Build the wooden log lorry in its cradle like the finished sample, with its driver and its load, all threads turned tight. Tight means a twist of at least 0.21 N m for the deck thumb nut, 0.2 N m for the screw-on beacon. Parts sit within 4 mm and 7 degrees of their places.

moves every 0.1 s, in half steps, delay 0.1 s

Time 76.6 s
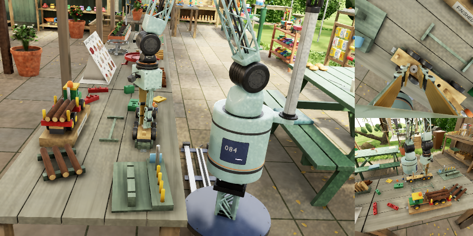C524 R476648569500600499455501589026e518454583

R500500500500578500500
R500500502500580500500
R500500500500580500500
R500500500500578500500
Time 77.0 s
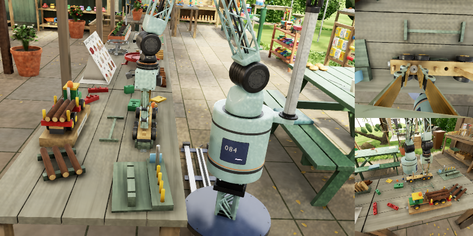C524 R476648569500600500513500599026e518454583

R500500500500578500500
R500500500500578500500
R500500500500578500500
R500500500500578500500
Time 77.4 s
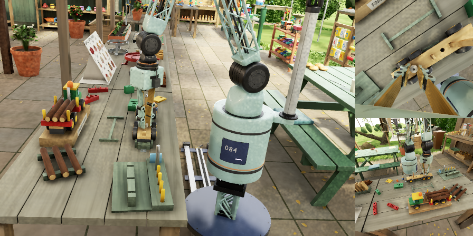C524 R476648569500600500572500569026e518454583

R500500500500578500500
R500500500500578500500
R500500500500578500500
R500500500498580500500
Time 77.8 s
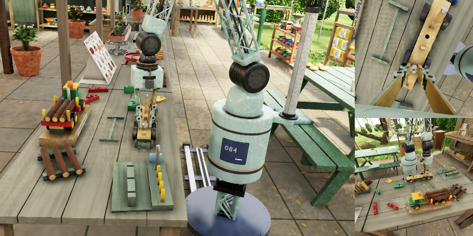C524 R476648569500600501597500523026e518454583

R500500500500580500500
R500500500500578500500
R500500500500578500500
R500500500500578500500
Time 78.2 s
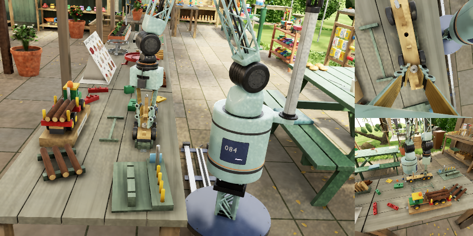C524 R476648569500600500593500464026e518454583

R500500500500578500500
R500500500500576500500
R500500500500552500500
R500500500500520500500
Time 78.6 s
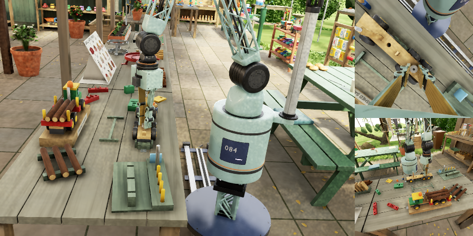C524 R476648569500600500557500418026e518454583

hold
hold
R500500500500500500510
R500500500500500500507
